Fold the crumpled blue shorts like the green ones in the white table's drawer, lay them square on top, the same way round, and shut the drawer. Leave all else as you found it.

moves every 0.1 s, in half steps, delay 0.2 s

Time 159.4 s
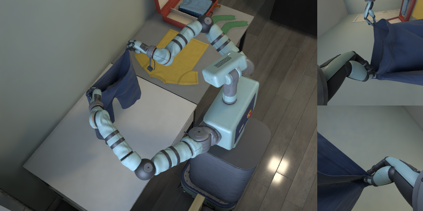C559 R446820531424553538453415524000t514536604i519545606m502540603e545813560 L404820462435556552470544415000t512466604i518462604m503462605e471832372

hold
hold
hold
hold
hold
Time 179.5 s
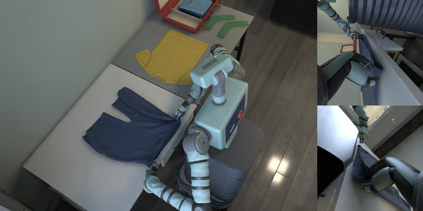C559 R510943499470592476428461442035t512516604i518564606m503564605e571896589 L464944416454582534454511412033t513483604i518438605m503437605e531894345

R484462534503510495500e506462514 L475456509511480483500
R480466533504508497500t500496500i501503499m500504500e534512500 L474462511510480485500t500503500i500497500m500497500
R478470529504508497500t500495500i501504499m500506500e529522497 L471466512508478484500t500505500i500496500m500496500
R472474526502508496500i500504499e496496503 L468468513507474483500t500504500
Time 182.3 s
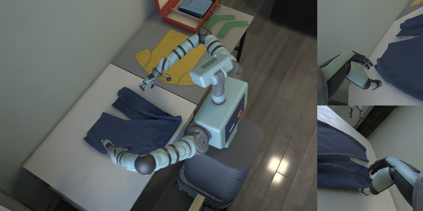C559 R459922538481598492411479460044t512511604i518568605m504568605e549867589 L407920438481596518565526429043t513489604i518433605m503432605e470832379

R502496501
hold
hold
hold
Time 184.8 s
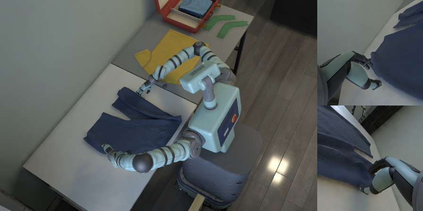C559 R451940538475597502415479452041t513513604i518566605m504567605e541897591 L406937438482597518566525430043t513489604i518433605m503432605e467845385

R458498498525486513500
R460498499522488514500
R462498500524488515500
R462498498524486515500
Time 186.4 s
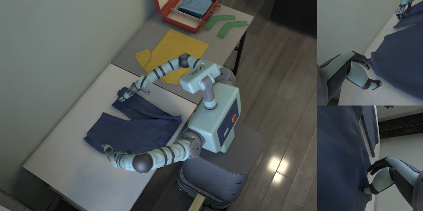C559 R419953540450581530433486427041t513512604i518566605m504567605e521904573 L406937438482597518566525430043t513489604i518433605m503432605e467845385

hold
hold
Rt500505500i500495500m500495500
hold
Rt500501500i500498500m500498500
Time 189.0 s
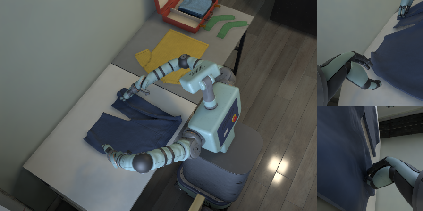C559 R419952540450581530433486427000t515535602i519547605m503546604e521904573 L406937438482597518566525430043t513489604i518433605m503432605e467845385

R514460516
R516462520t502526486m501490495
R519466524i498478489
R520470526
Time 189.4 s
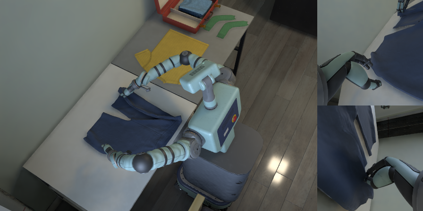C559 R422945543450581530433486427000t515535603i518547605m502546604e524899578 L406937438482597518566525430043t513489604i518433605m503432605e467845385

R520474531
R523476533t503527485
R525480534e521478520
R524484536
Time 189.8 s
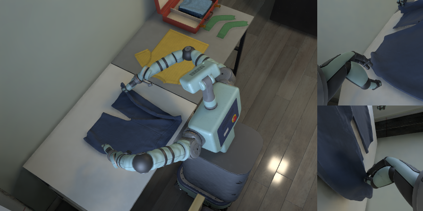C559 R426939550450581530433486427000t514535603i517547605m502546604e529895583 L406937438482597518566525430043t513489604i518433605m503432605e467845385

R524488536i499477489
R524496536
R524502536m502490495
R524508536
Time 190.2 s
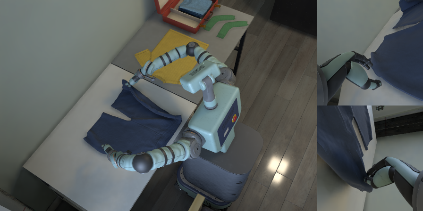C559 R430938558450581530433486427000t514535603i517547606m502546604e534891587 L406937438482597518566525430043t513489604i518433605m503432605e467845385

R524512536500502500500t503528484
R522514535
R522514532
R523516533
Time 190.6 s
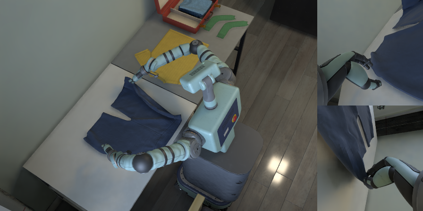C559 R435940565450581530433486427000t514535603i517547606m503545605e540892591 L406937438482597518566525430043t513489604i518433605m503432605e467845385

R522518532
R520520531
R520522531
R519524528
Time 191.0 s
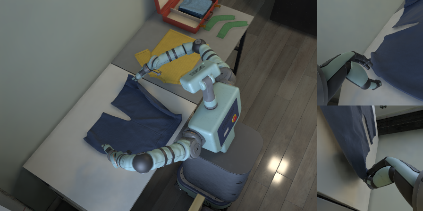C559 R439945573450581530433486427000t514535603i517547606m503545605e544893593 L406937438482597518566525430043t513489604i518433605m503432605e467845385

R515522524
R511518517
R508510511
hold
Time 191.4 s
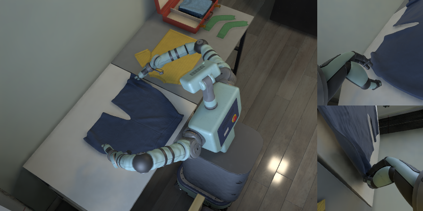C559 R442951578450581530433486427000t514535603i517547606m503545605e547895594 L406937438482597518566525430043t513489604i518433605m503432605e467845385

hold
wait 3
R504496497
hold
hold
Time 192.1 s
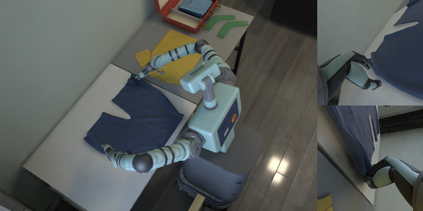C559 R442951579450581530433486427000t514535603i517547606m503545605e547895594 L406937438482597518566525430043t513489604i518433605m503432605e467845385

hold
R504498500
R504500502
R505504503
R507504504
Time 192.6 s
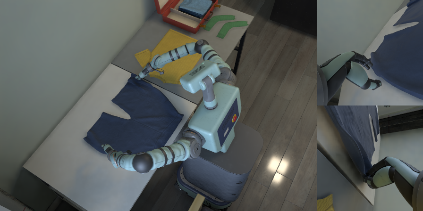C559 R443951579450581531433486427000t514535603i517547606m503545605e548895594 L406937438482597518566525430043t513489604i518433605m503432605e467845385

R504502505
R503502504
hold
hold
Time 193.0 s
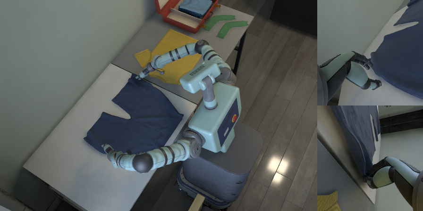C559 R443953580450581530433486427000t514535603i517547606m503545605e548896594 L406937438482597518566525430043t513489604i518433605m503432605e467845385

hold
Rt502525487i499480490m501492496
Rt500510495i500492495m501500498
Rt499492500i500507499m501510500
Rt498485502i500512500m501513501
Rt498482502i500513501m500512501
Rt499490501i500507500m500506500
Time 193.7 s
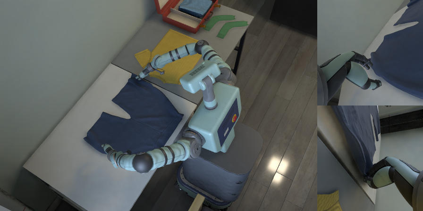C559 R443953580450581530433486427005t514532603i518549604m503551604e548896594 L406937438482597518566525430043t513489604i518433605m503432605e467845385

Ri500502500m500501500
hold
hold
hold
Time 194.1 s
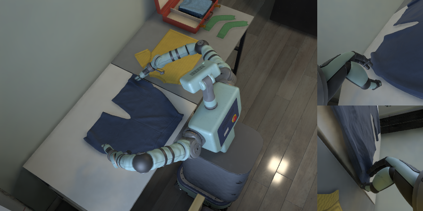C559 R443953580450581531433486427027t512519604i518559605m504559605e548896594 L406937438482597518566525430043t513489604i518433605m503432605e467845385

R506486497500498500500t500501500
R512474495t500497500i500503500m500503500e504480505
R516460491498500499500t500494500i500506500m500507500
R518452487495500497500m500506500
R518450483489502492500
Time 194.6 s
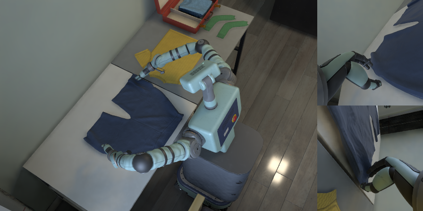C559 R444950580450581530433486427030t512518604i518561605m504561605e550892595 L406937438482597518566525430043t513489604i518433605m503432605e467845385

R518452475482502488500
R515456467478502486500
R514460462478502486500
R512464461480502487500
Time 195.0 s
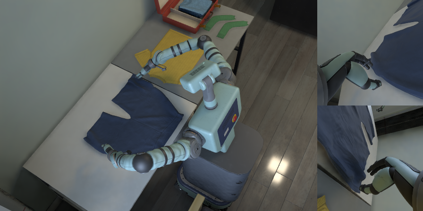C559 R448940575456587522431484429039t512514604i518565605m504565605e551886596 L406937438482597518566525430043t513489604i518433605m503432605e466845385

R510470460482504488500
R510478464487502491500
R507484474490500493500
R506492485
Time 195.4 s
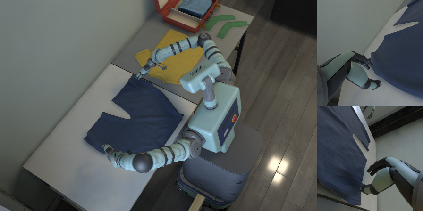C559 R450933566466593510428480434039t512514604i518565605m504565605e550882596 L406937438482597518566525430043t513489604i518433605m503432605e466845385

R503496495
hold
hold
hold
L497492496500500504500e501506494
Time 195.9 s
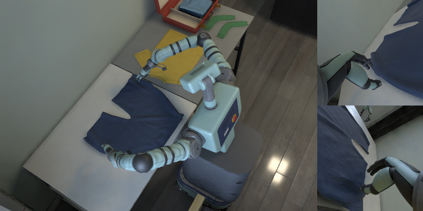C559 R451932563468594507427480434039t512514604i518565605m504565605e550882596 L406937438482597518566525430043t513489604i518433605m503432605e466845385

L483482489497502510500e505514478
L467470478493504517500e511526458
L452460467490506524500e515542442
L441458462488508527500e515564433
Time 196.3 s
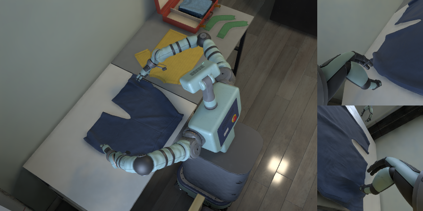C559 R451932563468594507428480434039t512514604i518565605m504565605e550882596 L401934436476596516563528428043t513489604i518433605m503432605e468848379

L436462459485510528500e511588433
L436476463483512527500e501610442
L442492481481516524500
L448510509481520519500
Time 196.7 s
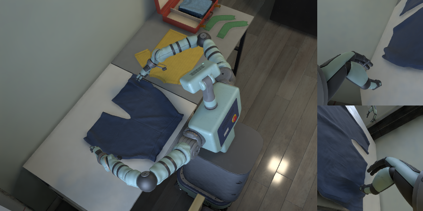C559 R451932563468594507428480434039t512514604i518565605m504565605e550882596 L386927428458590509551532420043t513489604i518433605m503432605e470866365

L456520540481526515500e461636522
L467524571482532513500e450628551
L479522591483536511500e449608570
L490516599484536509500e451582578
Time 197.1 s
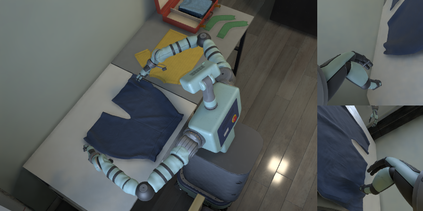C559 R451932563468594507427480434039t512514604i518565605m504565605e550882596 L375932436449586505530524408043t513489604i518433605m503432605e463895369

L499508590486532509500e461558574
L504502570490524506500e471538559
L505496541495514504500e482520538
L505496516
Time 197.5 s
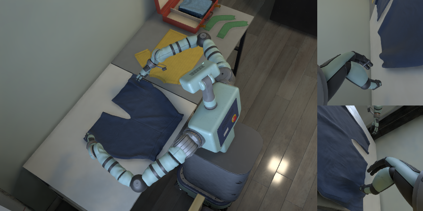C559 R451932563468594507427480434039t512514604i518565605m504565605e550882596 L373935455445583509506515401043t513489604i518433605m503432605e454908383

L504496502
hold
hold
hold
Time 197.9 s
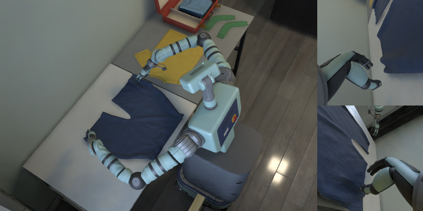C559 R451932563468594507427480434039t512514604i518565605m504565605e550882596 L374935457445583510504514401043t513489604i518433605m503432605e454909385

Re498516499
Re500534500
R503498499e501544498
R503498495e499544497
R509494480498500499500e499532497
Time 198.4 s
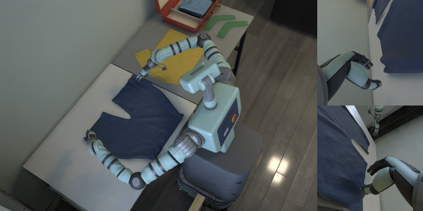C559 R451932563468594507427480434039t512514604i518565605m504565605e551888596 L374935457445583510504515401043t513489604i518433605m503432605e454909385

R515490463496498498500
R519484442496496495500
R523484426497496494500
R525486418494496494500
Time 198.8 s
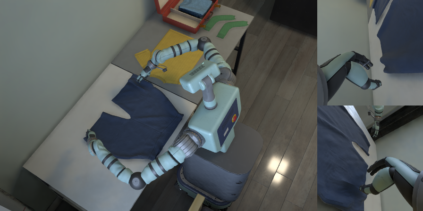C559 R453931557469595505428480434039t512514604i518565605m504565605e550890596 L374935457445583510504515401043t513489604i518433605m503432605e454909385

R525488418494494494500
R523490419495494493500
R521490418495494493500
R520490416492494494500
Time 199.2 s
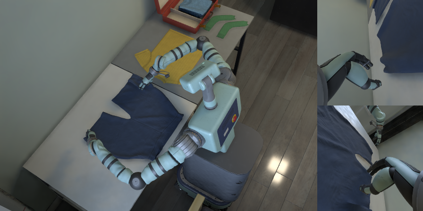C559 R457929542473596501429481432039t512514604i518565605m504565605e548889595 L374935457445583510504515401043t513489604i518433605m503432605e454909385

R519492417492494494500
R518494419495494493500
R518494419495494493500
R517494416494494494500
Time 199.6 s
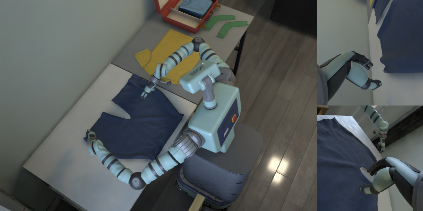C559 R461928521479598495431482430039t512514604i518565605m504565605e538888590 L374935457445583510504515401043t513489604i518433605m503432605e454909385

R515496417494496494500
R513496416492496494500
R513496416495494493500
R510496417497494494500
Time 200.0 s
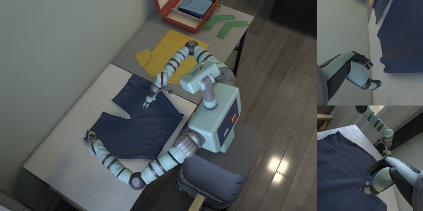C559 R464927505483598491433482428039t512514604i518565605m504565605e530888585 L374935457445583510504515401043t513489604i518433605m503432605e454909385

R508498416498494495500
R507500415500494496500
R507504415505494496500
R506508417506494497500
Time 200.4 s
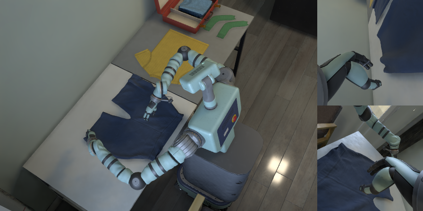C559 R466927484490599488435484426039t512514604i518565605m504565605e516888571 L374935457445583510504515401043t513489604i518433605m503432605e454909385

R504512416506494497500
R501514417505494496500
R500516419505494496500
R500518419505494496500e471494419
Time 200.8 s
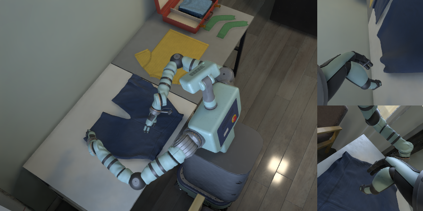C559 R466930467493599492438490422039t512514604i518565605m504565605e508887559 L374935457445583510504515401043t513489604i518433605m503432605e454909385

R499522420505494498500e476494417
R497524421505494498500
R496522423505494496500
R496516439504496497500e494500431
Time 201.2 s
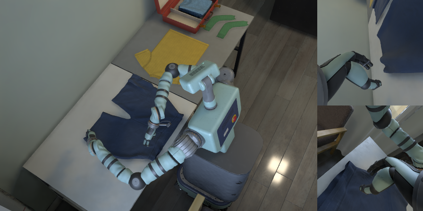C559 R466935447497600497442496419039t512514604i518565605m504565605e500886535 L374935457445583510504515401043t513489604i518433605m503432605e454909385

R498510461501496498500e498498453
R500504482500498500500
R502498496
R502496501
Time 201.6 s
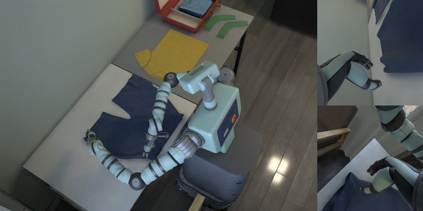C559 R465939435501600500445500417039t512514604i518565605m504565605e499886524 L374935457445583510504515401043t513489604i518433605m503432605e454909385

hold
hold
hold
hold
R503496504
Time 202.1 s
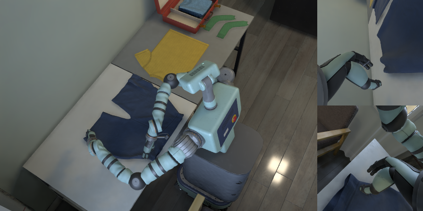C559 R465939435500600500444500417039t512514604i518565605m504565605e499886524 L374935457445583510504515401043t513489604i518433605m503432605e454909385

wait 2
Lt500499500i500501500
R504502500 L502502501t500497500i500502500m500501500
R504508500e500496496 L502508501t500492500i500505500m500502500
R504512500 L501516503t500498500i500501500m500501500
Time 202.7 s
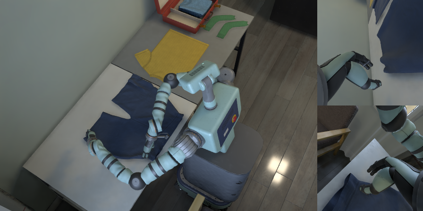C559 R465939435500600500444500417039t512514604i518565605m504565605e499887524 L374935457445583510504515401043t513488604i518433605m503432605e454909385

R505516498 L501522503t500501500m500501500
R505520498 L500524504
R504518500 L500522504
R505516498 L500522504
